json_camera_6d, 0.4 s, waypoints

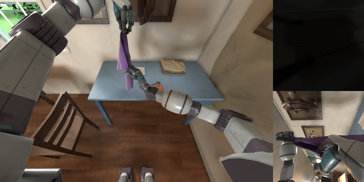R -64 -145 625, -81 -29 -51, -14 -75 65, 37, tips 22 30 153, 30 86 155, 6 88 154. L -65 -343 521, 6 77 63, -73 -40 56, 0, tips 22 -42 155, 29 -61 154, 6 -59 154. Base. Head 0 50. Camera 1544, 0 -64 -77
{"right": {"position": [-0.064, -0.145, 0.625], "rotation": [0.573, -0.593, -0.566, -0.138, -0.751, 0.646], "gripper": 0.037, "thumb": [0.022, 0.030, 0.153], "index": [0.030, 0.086, 0.155], "middle": [0.006, 0.088, 0.154]}, "left": {"position": [-0.065, -0.343, 0.521], "rotation": [-0.682, 0.495, -0.539, -0.729, -0.397, 0.558], "gripper": 0.000, "thumb": [0.022, -0.042, 0.155], "index": [0.029, -0.061, 0.154], "middle": [0.006, -0.059, 0.154]}, "base": [0.000, 0.000, 0.000], "head": [-0.001, 0.873]}

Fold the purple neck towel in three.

{"right": {"position": [-0.066, -0.154, 0.617], "rotation": [0.447, -0.618, -0.647, -0.104, -0.754, 0.648], "gripper": 0.038, "thumb": [0.022, 0.029, 0.153], "index": [0.030, 0.087, 0.155], "middle": [0.006, 0.088, 0.155]}, "left": {"position": [-0.066, -0.345, 0.521], "rotation": [-0.675, 0.500, -0.542, -0.735, -0.393, 0.553], "gripper": 0.000, "thumb": [0.023, -0.067, 0.147], "index": [0.029, -0.050, 0.149], "middle": [0.007, -0.055, 0.151]}, "base": [0.000, 0.001, 0.000], "head": [0.013, 0.871]}
